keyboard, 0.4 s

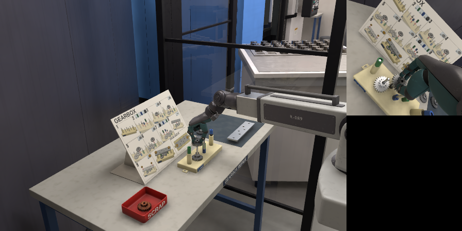R 86 675 1303, -1 100 -1, -93 0 38, 19, tips 15 30 122, 24 64 123, 6 64 123, -8 29 64, -17 31 56. Base. Camera 778, -1 39 92, 100 3 0

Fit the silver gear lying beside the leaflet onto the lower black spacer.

> f28 x15 thumb 0 1 -1 index 0 0 1
